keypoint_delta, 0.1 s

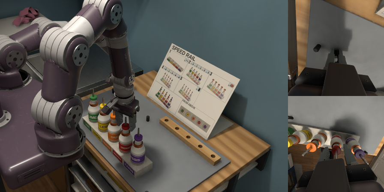R -39 782 932, 5 100 8, 86 0 -51, 47. L -90 926 1329, -1 100 -1, 73 0 -68, 14. Base. Camera 1806, 2 57 82, 100 -4 0

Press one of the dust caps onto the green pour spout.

R500493500500500500500500500 L500493500490501510510501490 B500500500
